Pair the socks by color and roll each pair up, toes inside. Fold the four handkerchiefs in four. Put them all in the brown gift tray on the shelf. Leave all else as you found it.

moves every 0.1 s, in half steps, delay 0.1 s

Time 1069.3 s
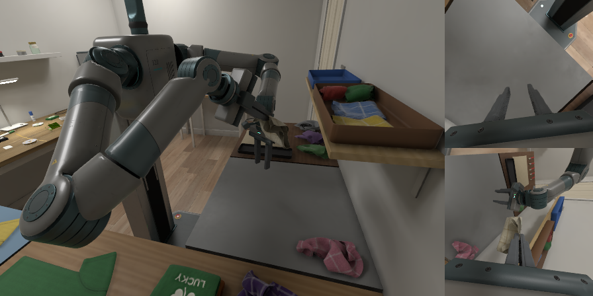C527 R533549396565556551544417535003e434557317 L538625444500600500452500588048e553532524

R542402469493518511500 L521496488500544500496
R542402469491522511500 L519494487500544498500
R542402467491524513500 L519494487498544498500
R542404465491526515500 L519494487498544500500
R540406465491528515500 L521496488500542500496
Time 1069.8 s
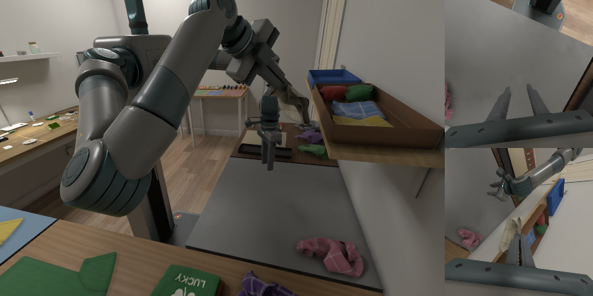C527 R541530389567564538556423532003e451544318 L542624441500600500481500598044e553530521

R540416465493530517500 L519496489500540500500
R538426467493530517500 L517496489500538498500
R538442469495532516500e554414522 L513494491500530500500
R536452471495532516500e539414517 L510496493500522500500
R536460471495534516500e529412516 Le500500494
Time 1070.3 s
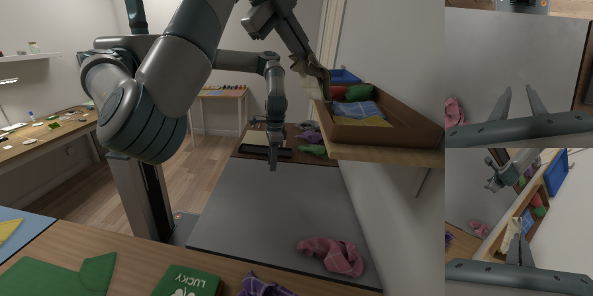C527 R551513381564574520571433520003e467525323 L547624438500600500509500600040e553529519

R534464471497536516500e528412520
R534466471497536516500e526414522
R534468471497534516500e526418526
R530470474497532516500e522422526
R526474478497528514500e518428527
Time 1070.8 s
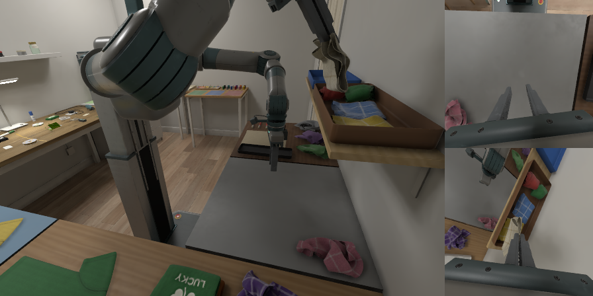C527 R560506374555584501584445499003e474501328 L547624438500600500512500599040e553528518

R519478485499522510500e512442521
R511484491498514506500e507460516
Re503478508
R500494500
hold
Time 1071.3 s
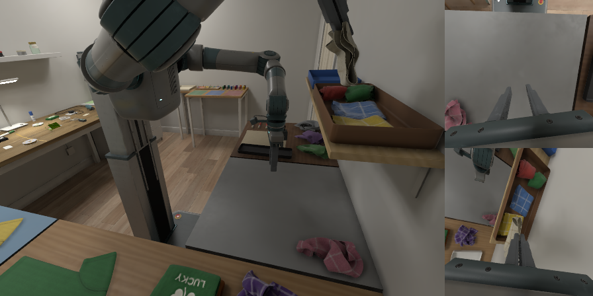C527 R563503371550586494586450491003e475492331 L547624438500600500512500599040e553529518

hold
hold
hold
hold
R498498504 L496496502
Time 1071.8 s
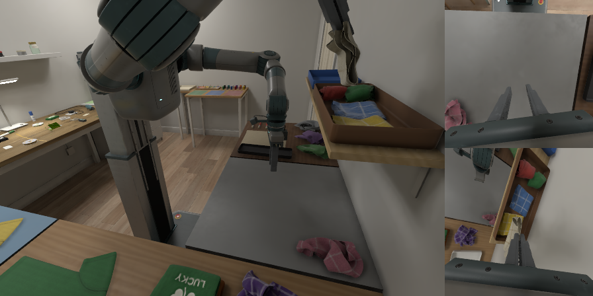C527 R563503371550586495586449491003e475492331 L547624438500600500512500599040e553529518

hold
hold
hold
R504498504
R514500503e507492508
R530504502e509484511
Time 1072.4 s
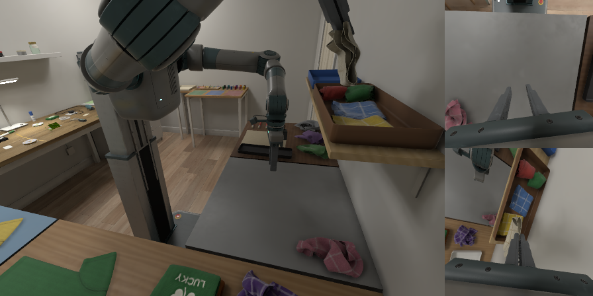C527 R564503371550586495586450491003e475492331 L547623438500600500512500599040e553528518

R542508501500502500500e517486517
R550510500
R554510500
R556512498500500500500
R556510498
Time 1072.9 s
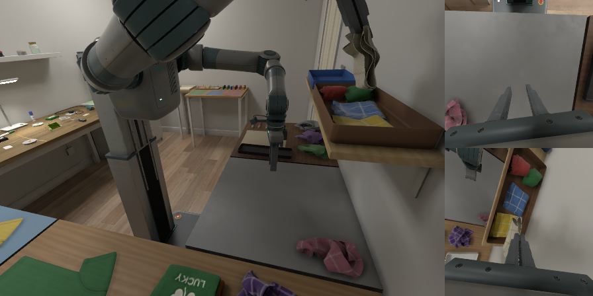C527 R575506370549587495586450490003e480490335 L547624438500600500512500599040e553528518

R554510498
R554512500
R548518499500500500500
R544524497
R538532493500500502500
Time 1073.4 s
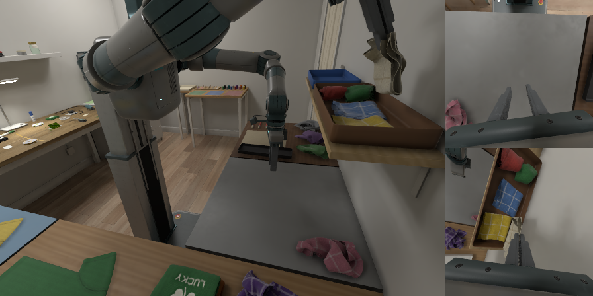C527 R587510369549587495587451490003e486491341 L547623438500600500512500599040e553528518

R532542494
R528546494500500502500
R524550494500502504500
R520546495
R514548497500500506500
